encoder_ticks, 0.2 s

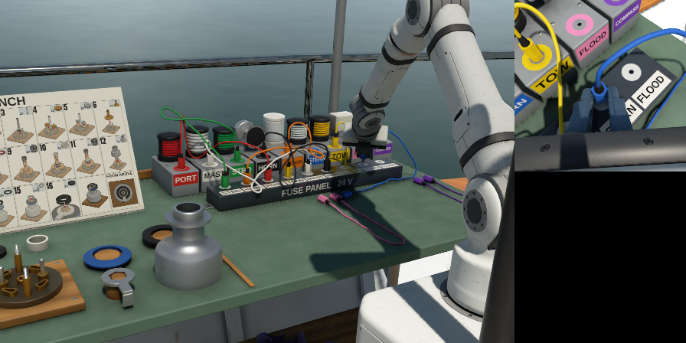R joints 15 42 98 -98 18 -64, 726 -252 927, 55 -46 -70, -65 -76 0, 16. Torso joints 497. Camera -517 771 1429, 82 -46 -34, -48 -88 3
2223,2524,3159,938,2248,1321,16,497

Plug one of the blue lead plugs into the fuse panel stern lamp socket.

2223,2534,3160,905,2250,1356,0,497
